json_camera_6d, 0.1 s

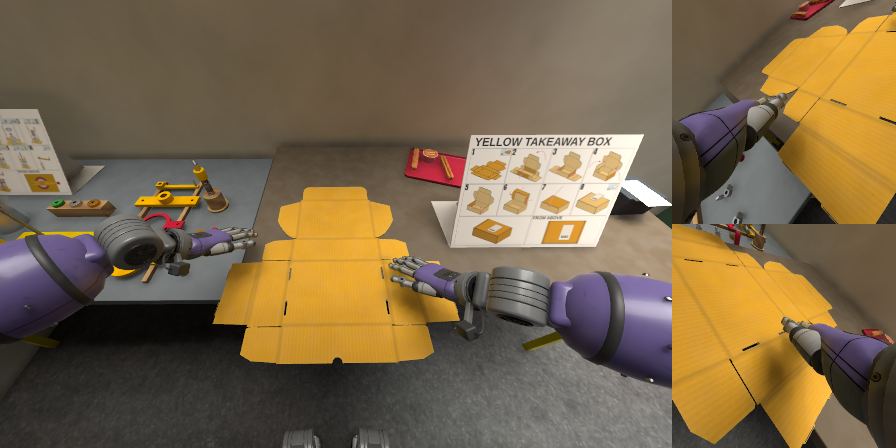R 195 177 522, -1 70 72, -48 -63 60, 30, tips 56 104 75, 27 144 97, 4 153 102, -17 144 97. L -263 105 554, 5 73 69, -39 65 -66, 30, tips 56 -104 75, 27 -143 97, 4 -153 102, -17 -145 97. Base. Head -1 50. Camera 1320, 0 -65 -76
{"right": {"position": [0.195, 0.177, 0.522], "rotation": [-0.877, 0.337, -0.344, -0.481, -0.635, 0.605], "gripper": 0.030, "thumb": [0.056, 0.104, 0.075], "index": [0.027, 0.144, 0.097], "middle": [0.004, 0.153, 0.102], "ring": [-0.017, 0.144, 0.097]}, "left": {"position": [-0.263, 0.105, 0.554], "rotation": [0.920, 0.235, -0.313, -0.388, 0.647, -0.656], "gripper": 0.030, "thumb": [0.056, -0.104, 0.075], "index": [0.027, -0.143, 0.097], "middle": [0.004, -0.153, 0.102], "ring": [-0.017, -0.145, 0.097]}, "base": [0.000, 0.000, 0.000], "head": [-0.013, 0.870]}

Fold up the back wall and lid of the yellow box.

{"right": {"position": [0.169, 0.191, 0.524], "rotation": [-0.814, 0.413, -0.409, -0.577, -0.662, 0.479], "gripper": 0.030, "thumb": [0.056, 0.104, 0.075], "index": [0.027, 0.144, 0.097], "middle": [0.004, 0.153, 0.102], "ring": [-0.017, 0.144, 0.097]}, "left": {"position": [-0.269, 0.088, 0.584], "rotation": [0.870, 0.288, -0.399, -0.475, 0.705, -0.527], "gripper": 0.029, "thumb": [0.055, -0.104, 0.075], "index": [0.027, -0.143, 0.097], "middle": [0.004, -0.153, 0.102], "ring": [-0.018, -0.145, 0.097]}, "base": [0.000, 0.000, 0.000], "head": [-0.014, 0.869]}
